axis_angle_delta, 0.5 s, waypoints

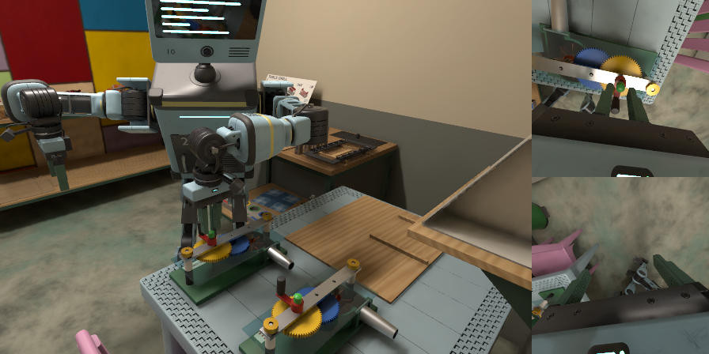R 393 -389 932, 1 0 -100, -81 -58 -1, 110. L 565 32 873, 0 0 -100, 61 -79 1, 25. Base. Camera 1263 96 1308, -91 9 -40, 9 100 2

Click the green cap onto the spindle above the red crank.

left position: 0.0 0.0 0.2; gripper: 0.3
base: 0.0 0.0 0.0
